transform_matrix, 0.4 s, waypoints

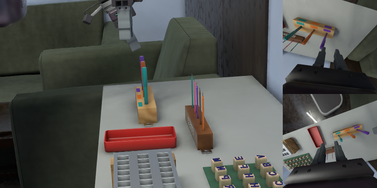R 385 -145 250, -1 -1 -100, 31 95 -1, 30. L 447 60 174, 38 -13 -92, 15 99 -7, 30. Base. Camera 165 -1286 466, 20 93 -31, 97 -23 -6
right matrix: -0.950 0.311 -0.009 0.385 0.312 0.950 -0.006 -0.145 0.007 -0.008 -1.000 0.250; gripper: 0.030
left matrix: -0.912 0.148 0.382 0.447 0.108 0.986 -0.126 0.060 -0.395 -0.074 -0.916 0.174; gripper: 0.030
base: 0.000 0.000 0.000

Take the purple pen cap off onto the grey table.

right matrix: -0.803 0.597 -0.003 0.433 0.597 0.802 -0.006 -0.048 -0.001 -0.006 -1.000 0.207
left matrix: -0.648 0.305 0.698 0.417 0.161 0.950 -0.266 0.054 -0.745 -0.060 -0.665 0.125
